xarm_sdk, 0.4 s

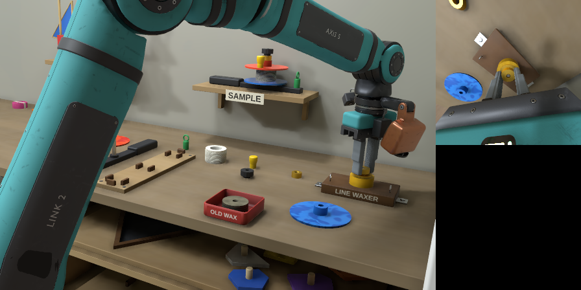R 844 -84 60, 0 0 -100, 97 -24 0, 25. Camera -42 -544 370, 67 69 -28, 72 -69 4
arm.set_servo_cartesian([844.3, -84.1, 60.0, -179.9, 0.0, 75.9])
arm.set_gripper_position(194)

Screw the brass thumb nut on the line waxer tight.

arm.set_servo_cartesian([844.2, -84.0, 61.5, -179.8, 0.0, 21.1])
arm.set_gripper_position(9)
